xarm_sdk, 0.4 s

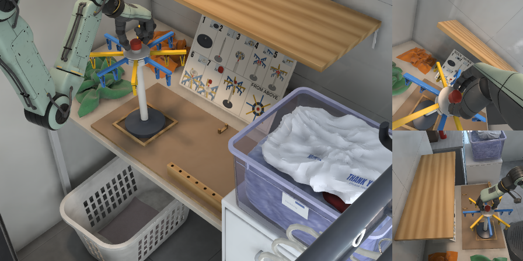R 474 269 356, 0 -1 -100, 96 29 0, 41, tips 19 26 149, 30 86 150, 8 86 150, -13 48 80. Camera 22 -1264 1437, 28 68 -68, 91 -41 -3
arm.set_servo_cartesian([473.8, 268.6, 356.0, -179.7, 0.3, 106.7])
arm.set_gripper_position(303)
arm.move_thumb(19.4, 26.1, 148.9)
arm.move_index(30.5, 86.1, 150.4)
arm.move_middle(8.2, 86.2, 149.7)
arm.move_ring(-13.0, 48.0, 79.6)

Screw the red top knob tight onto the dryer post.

arm.set_servo_cartesian([474.1, 269.1, 355.9, -179.9, 0.0, 144.6])
arm.set_gripper_position(246)
arm.move_thumb(19.3, 31.1, 148.9)
arm.move_index(30.5, 80.1, 150.4)
arm.move_middle(8.2, 82.2, 149.7)
arm.move_ring(-13.0, 48.1, 79.1)
